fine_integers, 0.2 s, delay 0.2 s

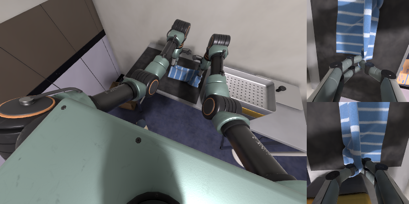R 676 -79 896, 12 2 -99, 99 1 12, 0, tips 0 -4 144, 12 3 146, -12 5 148. L 684 100 917, 15 0 -99, -99 -1 -15, 0, tips 0 11 143, 12 1 145, -12 5 144. Base. Camera 114 24 1426, 42 17 -89, 37 -93 0
67595,-7924,89637,21570,21764,1475,0,0,-368,14446,1152,281,14599,-1152,479,14758,68382,9968,91745,-21547,21349,-1621,0,0,1123,14278,1152,121,14506,-1151,460,14398,0,0,0

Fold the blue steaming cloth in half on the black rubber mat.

70237,-7794,87646,21022,21030,2982,0,0,2233,12738,1151,-1693,13416,-1151,-1963,13373,72341,10119,89338,-20476,20289,-3408,17,0,-861,13130,1151,2005,13401,-1151,2003,13431,7,-5,0
